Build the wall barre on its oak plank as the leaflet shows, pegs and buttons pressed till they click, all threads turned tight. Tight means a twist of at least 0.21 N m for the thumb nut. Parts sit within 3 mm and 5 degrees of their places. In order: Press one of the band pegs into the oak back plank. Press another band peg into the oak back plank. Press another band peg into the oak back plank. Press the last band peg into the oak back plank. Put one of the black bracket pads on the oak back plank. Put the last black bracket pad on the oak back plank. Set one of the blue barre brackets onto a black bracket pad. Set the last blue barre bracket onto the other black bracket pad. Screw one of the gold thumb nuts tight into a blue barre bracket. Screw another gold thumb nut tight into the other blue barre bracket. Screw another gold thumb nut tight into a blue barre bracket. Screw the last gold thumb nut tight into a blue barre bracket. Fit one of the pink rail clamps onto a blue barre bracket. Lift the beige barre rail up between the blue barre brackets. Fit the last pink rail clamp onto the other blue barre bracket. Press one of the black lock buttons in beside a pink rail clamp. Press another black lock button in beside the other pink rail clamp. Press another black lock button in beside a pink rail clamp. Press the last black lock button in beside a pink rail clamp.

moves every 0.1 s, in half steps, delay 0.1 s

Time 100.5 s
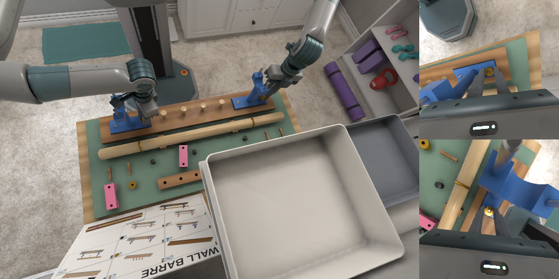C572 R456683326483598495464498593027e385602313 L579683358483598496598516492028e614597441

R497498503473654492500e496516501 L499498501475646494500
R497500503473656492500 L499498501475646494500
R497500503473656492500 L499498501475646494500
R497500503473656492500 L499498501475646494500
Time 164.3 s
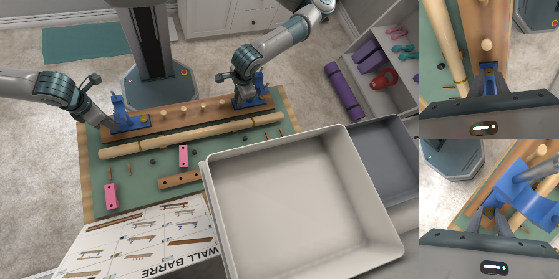C572 R429683319517599504583488445035e334611330 L552683351517598504479499598027e603613406

R499498501475346494500 L499498501525644506500
R499498501475346494500e503482494 L499498501525650506500
R499498501473346492500 L499498501525654506500
R499498501473346492500 L499498501525654506500e502476493
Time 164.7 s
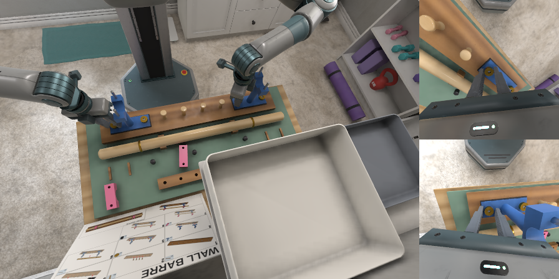C572 R429683319517599505596483524035e334608330 L552683351517599504553488584028e603611406

R500500503473346492500 L499498501527654505500
R499498501472346493500 L499498501527654505500
R499498501475352494500e504488496 L499498501527654505500
R499498501482390495500 L499498501528654507500
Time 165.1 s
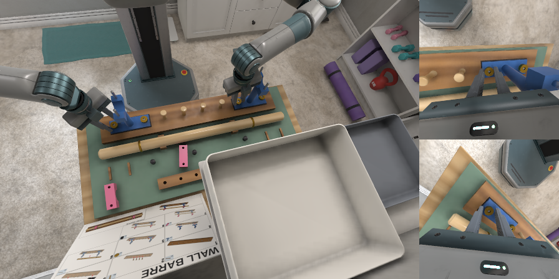C572 R429683319517598504547488587035e334607330 L552683351517598504597483517028e603608405

R500498503489434497500 L499498501527654508500
L499498501527656508500
L500498500525656506500e499480493
L501498501525656506500
